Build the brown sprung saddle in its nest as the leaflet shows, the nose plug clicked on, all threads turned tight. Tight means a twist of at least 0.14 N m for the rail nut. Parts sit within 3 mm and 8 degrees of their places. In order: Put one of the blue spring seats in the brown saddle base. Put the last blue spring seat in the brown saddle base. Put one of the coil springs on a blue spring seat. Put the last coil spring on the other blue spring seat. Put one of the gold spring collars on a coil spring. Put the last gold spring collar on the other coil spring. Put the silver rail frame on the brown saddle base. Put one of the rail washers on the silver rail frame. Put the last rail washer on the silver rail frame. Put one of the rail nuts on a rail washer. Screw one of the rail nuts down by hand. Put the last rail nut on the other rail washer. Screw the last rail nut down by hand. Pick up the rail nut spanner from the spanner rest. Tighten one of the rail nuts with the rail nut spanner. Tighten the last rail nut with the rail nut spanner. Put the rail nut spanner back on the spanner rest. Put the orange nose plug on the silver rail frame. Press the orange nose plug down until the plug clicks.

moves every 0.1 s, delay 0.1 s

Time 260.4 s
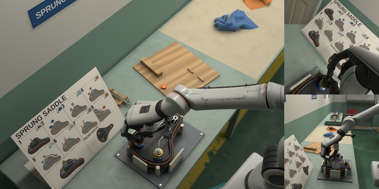C551 R498784431496600501404496527000t515555655i535577657m509563606r486558594l470556585e625685393

Rt507501499i496499498
Rt508501498i495499498
Rt508501498i495498498
Rt507502498i495498498
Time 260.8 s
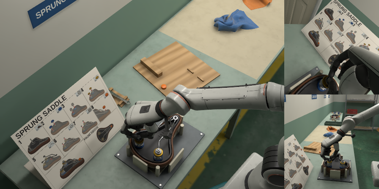C551 R498784431496600501404496527000t521552654i529580657m509563606r486558594l470556585e625685393

Rt506503499
Rt503499500i499501500
Rt502496500i500504500
Rt501495500i500505500
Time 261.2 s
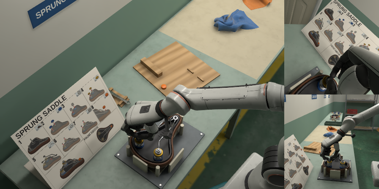C551 R498784431496600501404496527000t525550654i526581657m509563606r486558594l470556585e625685393

Rt497496500i503504500
Rt491500500i508500500
Rt487504500i511496500
Rt488506500i510494500
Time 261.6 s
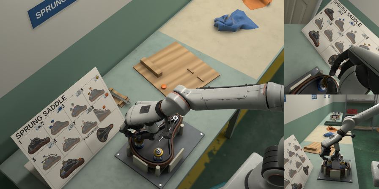C551 R498784431496600501404496527006t520547654i532585657m509563606r486558594l470556585e625685393

Rt494506500i505494500
Rt500506500i499494499
Rt504506500i496494499
Rt505504500i496496499
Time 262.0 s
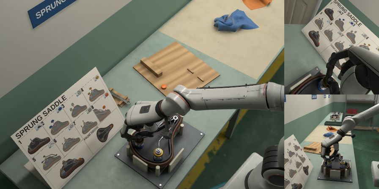C551 R498784431496600501404496527000t513555654i537576657m509563606r486558594l470556585e625685393

hold
Rt504501499i497498499
Rt505501498i496499498
Rt507500498i496499498
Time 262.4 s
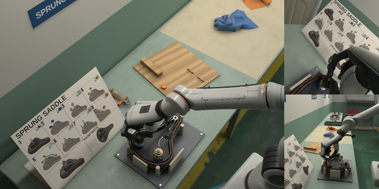C551 R498784431496600501404496527000t515554655i534578657m509563606r486558594l470556585e625685393

Rt507501498i495499498
Rt508501499i495499499
Rt507502499i495498499
Rt507503499
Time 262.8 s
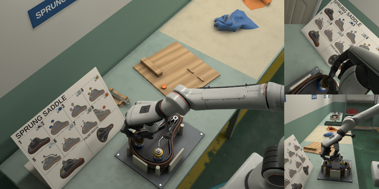C551 R498784431496600501404496527000t522551654i528580657m509563606r486558594l470556585e625685393

Rt504499500i498501500
Rt502497500i499503499
Rt501495500i499505499
Rt499496500i501504500
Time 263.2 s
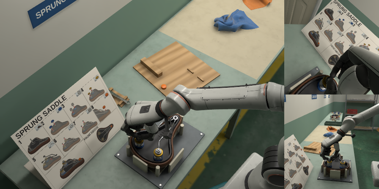C551 R498784431496600501404496527002t526549654i526582657m509563606r486558594l470556585e625685393

Rt494498500i506502500
Rt488502500i510498500
Rt487506500i512494500
Rt491507500i507494500
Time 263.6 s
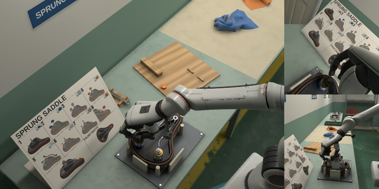C551 R498784431496600501404496527004t517548654i534584657m509563606r486558594l470556585e625685393

Rt498506500i502494500
Rt503506499i497494499
Rt505505499i496494499
Ri496497499
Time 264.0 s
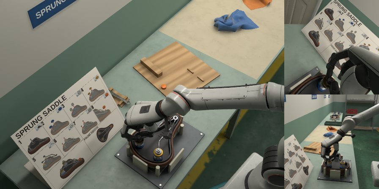C551 R498784431496600501404496527000t513556654i537576657m509563606r486558594l470556585e625685393

Rt504501500
Rt505501499i497499498
Rt506500499i496499498
Rt507500499i495499498
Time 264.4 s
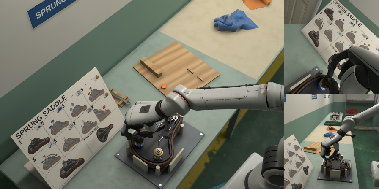C551 R498784431496600501404496527000t515554655i534578657m509563606r486558594l470556585e625685393

Rt508501498i495499498
Rt507502498i495498498
Rt507502498
hold
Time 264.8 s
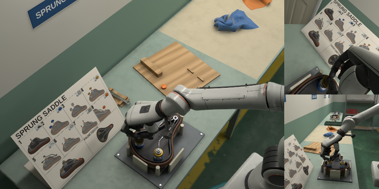C551 R498784431496600501404496527000t523551654i527580657m509563606r486558594l470556585e625685393

Rt503498500i499502500
Rt502495501i499505500
Rt500495501i499505500
Rt495497500i503503500
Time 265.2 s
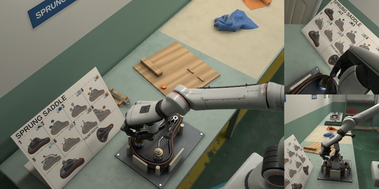C551 R498784431496600501404496527005t526547654i526584657m509563606r486558594l470556585e625685393

Rt490501500i509499500
Rt487505500i512496500
Rt490506500i510494500
Rt496506500i504494500
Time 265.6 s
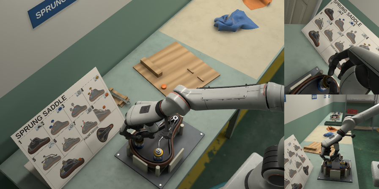C551 R498784431496600501404496527000t512551654i538581657m509563606r486558594l470556585e625685393

Rt501506499i498494499
Rt504506499i495494498
Rt504504500i496496499
Rt504502500
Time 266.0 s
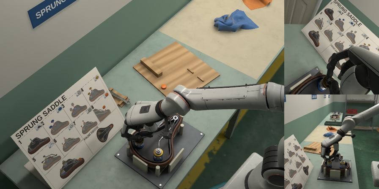C551 R498784431496600501404496527000t513556654i536576657m509563606r486558594l470556585e625685393

Rt505501500i498498499
Rt506500499i497499498
Rt507500499i495499498
Rt507500498i494499498
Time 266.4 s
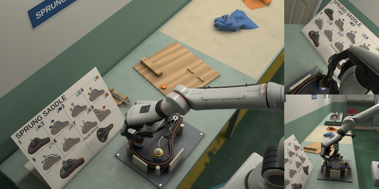C551 R498784431496600501404496527000t516554655i534578657m509563606r486558594l470556585e625685393

Rt508501498i495499498
Rt507502498i495498498
Rt506503499
Rt503499500i498501500
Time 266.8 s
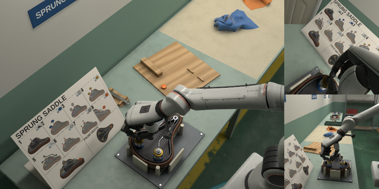C551 R498784431496600501404496527000t523551654i526580657m509563606r486558594l470556585e625685393

Rt502496500i499504500
Rt501495500i499505500
Rt498496500i502504500
Rt492499500i507501500
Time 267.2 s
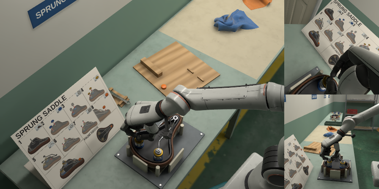C551 R498784431496600501404496527006t525547654i526585657m509563606r486558594l470556585e625685393

Rt488503500i511497500
Rt488506500i511494500
Rt493506500i506494500
Rt499506500i500494499
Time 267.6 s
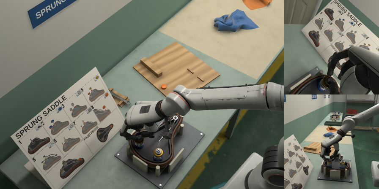C551 R498784431496600501404496527000t511552654i539580657m509563606r486558594l470556585e625685393

Rt504506500i497494499
Rt505506499i496495499
Rt504503500
Rt504501499i497498499
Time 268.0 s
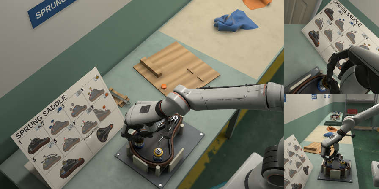C551 R498784431496600501404496527000t514556655i536576657m509563606r486558594l470556585e625685393

Rt505501499i497499499
Rt506500498i495499498
Rt507501498i495499498
Rt508501498i495499498
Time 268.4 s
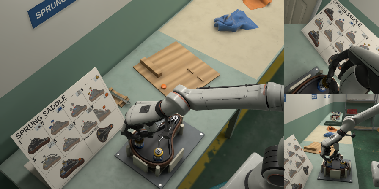C551 R498784431496600501404496527000t517553655i532579657m509563606r486558594l470556585e625685393

R501500500t508502499i496498499
Rt507502499i497498499
hold
Rt502498500i498502499
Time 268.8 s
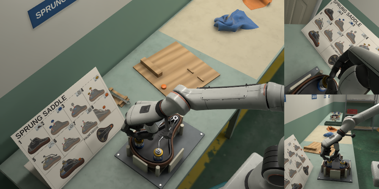C551 R498784431496600501404496527000t525551654i527580657m509563606r486558594l470556585e625685393

Rt501495500i498505499
Rt500495500i500505500
Rt495497500i505503500
Rt489502500i510499500
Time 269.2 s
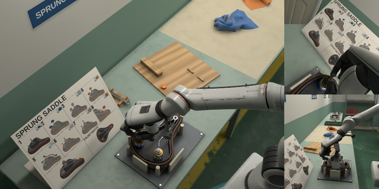C551 R498784431496600501404496527006t524546654i527585657m509563606r486558594l470556585e625685393

Rt487505500i512495500
Rt490506500i508494500
Rt497506500i503494500
Rt502506500i498494499
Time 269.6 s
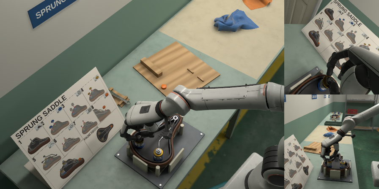C551 R498784431496600501404496527000t511553654i539579657m509563606r486558594l470556585e625685393

Rt505506499i496494499
hold
Rt504502499i497498499
Rt505501499i497499498
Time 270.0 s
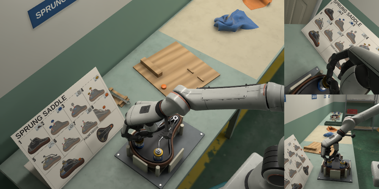C551 R498784431496600501404496527000t514556654i536576657m509563606r486558594l470556585e625685393

Rt506500499i496500498
Rt507500499i495499498
Rt508501499i495499499
Rt508501499i495498499
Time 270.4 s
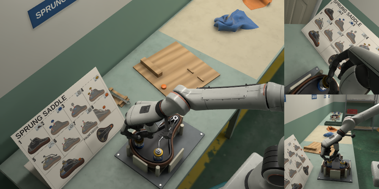C551 R498784431496600501404496527000t519552655i531579657m509563606r486558594l470556585e625685393

Rt507502499i495498499
Rt506503498
Rt503499500i499501500
Rt501496500i499504500
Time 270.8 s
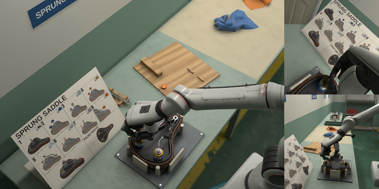C551 R498784431496600501404496527000t526551654i526580657m509563606r486558594l470556585e625685393

Rt500495500i499505500
Rt497496500i503504500
Rt491500500i508501500
Rt488504500i512496500
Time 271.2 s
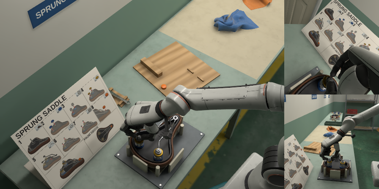C551 R498784431496600501404496527006t524546654i527585657m509563606r486558594l470556585e625685393

Rt488506500i510494500
Rt494506499i505494499
Rt500506500i499495499
Rt504506499i496494498
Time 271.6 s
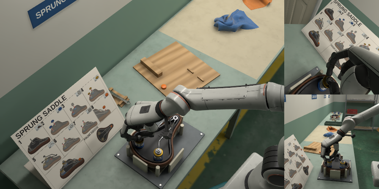C551 R498784431496600501404496527000t511554654i538578657m509563606r486558594l470556585e625685393

Rt505504500
Ri497497499
Rt504501499i497498499
Rt505500499i496499499
